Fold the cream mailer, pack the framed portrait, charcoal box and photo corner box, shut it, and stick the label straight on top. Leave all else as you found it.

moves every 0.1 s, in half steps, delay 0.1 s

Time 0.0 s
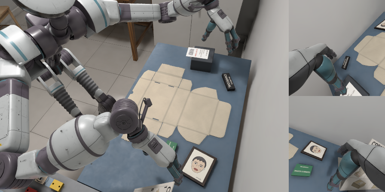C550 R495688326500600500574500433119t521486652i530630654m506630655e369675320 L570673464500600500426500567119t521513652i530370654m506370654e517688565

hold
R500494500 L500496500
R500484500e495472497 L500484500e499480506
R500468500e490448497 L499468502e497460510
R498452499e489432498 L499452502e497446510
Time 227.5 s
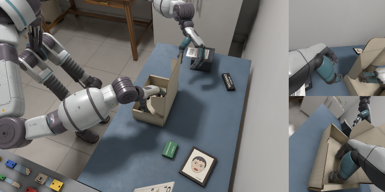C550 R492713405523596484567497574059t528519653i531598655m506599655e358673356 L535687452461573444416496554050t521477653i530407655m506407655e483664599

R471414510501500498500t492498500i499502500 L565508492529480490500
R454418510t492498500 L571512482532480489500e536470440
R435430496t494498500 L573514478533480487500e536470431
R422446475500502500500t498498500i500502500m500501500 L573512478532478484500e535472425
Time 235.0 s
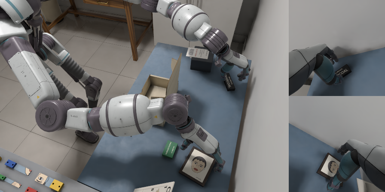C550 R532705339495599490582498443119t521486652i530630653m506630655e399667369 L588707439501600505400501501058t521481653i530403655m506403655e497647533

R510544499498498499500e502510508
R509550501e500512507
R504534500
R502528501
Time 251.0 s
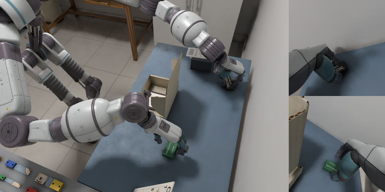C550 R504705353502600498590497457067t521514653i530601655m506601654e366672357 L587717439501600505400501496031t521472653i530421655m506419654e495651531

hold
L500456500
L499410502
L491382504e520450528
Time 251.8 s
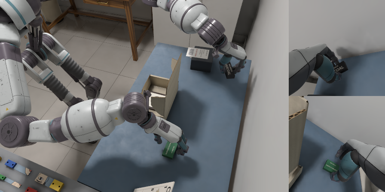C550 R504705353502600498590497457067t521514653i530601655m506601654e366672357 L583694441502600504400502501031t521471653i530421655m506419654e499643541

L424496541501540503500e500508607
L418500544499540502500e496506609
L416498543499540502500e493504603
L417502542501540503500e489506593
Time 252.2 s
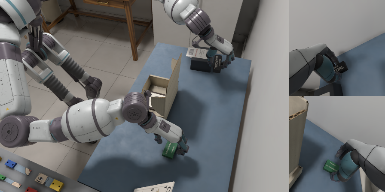C550 R504705353502600498590497457067t521514653i530601655m506601654e366672357 L569691449504600504404503528031t521471653i530421655m506419654e499644562

L422500538500540504500e487502585
L423500536500538504500e484498581
L422502538501538503500e483498580
L419502538501540503500e480496577
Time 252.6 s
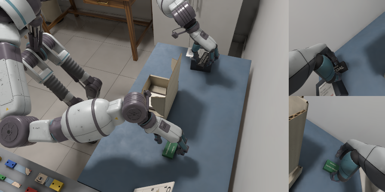C550 R504705353502600498590497457067t521514653i530601655m506601654e366672357 L553691456505600503415503552031t521471653i530421655m506419654e497645580

L418502540501540503500e479494576
L419500538499540502500e478490573
L419502538499540502500
L419500538501540503500
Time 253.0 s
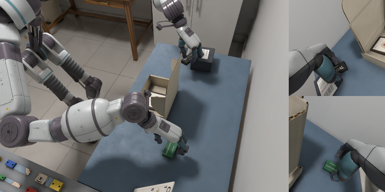C550 R504705353502600498590497457067t521514653i530601655m506601654e366672357 L536691464507600502432503573031t521471653i530421655m506419654e493644595

L419500538501540503500
L420500534501540503500
L421500528501540503500e481486544
L425500516501540503500t500486498i500510498e487486530
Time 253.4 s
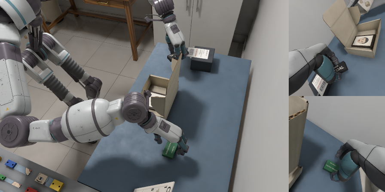C550 R504705353502600498590497457067t521514653i530601655m506601654e366672357 L520691471507600501455503589031t521471653i530421655m506419654e488642607

L431500503498540503500e493490517
L435502487498540503500
L439502473501540503500
L443500455502540501500
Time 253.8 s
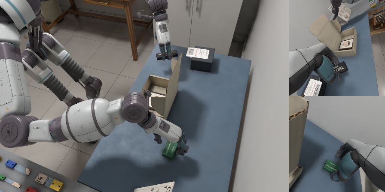C550 R504705353502600498590497457067t521514653i530601655m506601654e366672357 L506691472507600498481503598031t520472654i530421655m505419655e486640612

L449500442502538501500
L452500432499538502500e529510431
L455500427499540502500e530508422
L459500424499540502500e529510415
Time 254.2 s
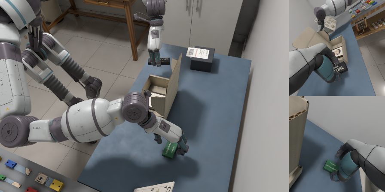C550 R504705353502600498590497457067t521514653i530601655m506601654e366672357 L495691461506600497508502600031t520472654i530421655m505419655e491643601

L461502424500538500500e527512411
L475506425500530500500t502486497e521512413
L491504425500522500500
L511508430499512502500
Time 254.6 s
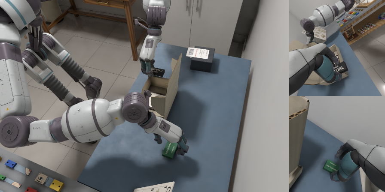C550 R504705353502600498590497457067t521514653i530601655m506601654e366672357 L488692445505600496534502594031t520472654i530421655m505419655e496645584

L524514435
L532516438
L532514442
L521508464
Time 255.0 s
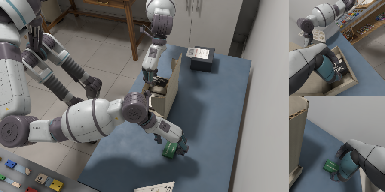C550 R504705353502600498590497457067t521514653i530601655m506601654e366672357 L491694432503600496539503592031t520471654i530421655m505419655e498647569

L508502486
hold
hold
hold
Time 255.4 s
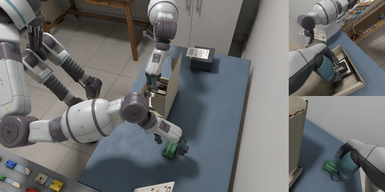C550 R504705353502600498590497457067t521514653i530601655m506601654e366672357 L494695427504600495539503592031t520471654i530421655m505419655e498648564

hold
L500524493501500498500e501502494
L499546490
L498556492
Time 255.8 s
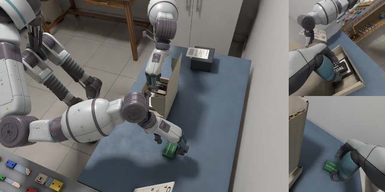C550 R504705353502600498590497457067t521514653i530601655m506601654e366672357 L494697427504600495538503592031t520471654i530421655m505419655e498648564

L501550498
L503544499
L503540499
L501528498
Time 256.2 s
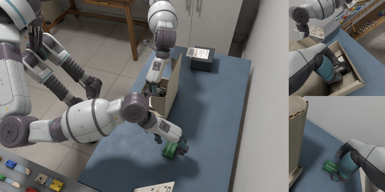C550 R504705353502600498590497457067t521514653i530601655m506601654e366672357 L494707426504600496538502592031t520471654i530421655m505419655e497653563

L500520500t502489498i500507498
Lt501496499i500503499m500501499
L500500500t500501500i500499500m500499500
hold
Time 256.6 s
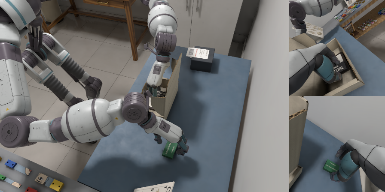C550 R504705353502600498590497457067t521514653i530601655m506601654e366672357 L494712426505600496538502592032t521472654i530421655m505419655e496655563

Li500499500m500499500
Lt500501500i500499500m500499500
Lt500503500i500497500m500497500
Lt500506499i500492499m500493500
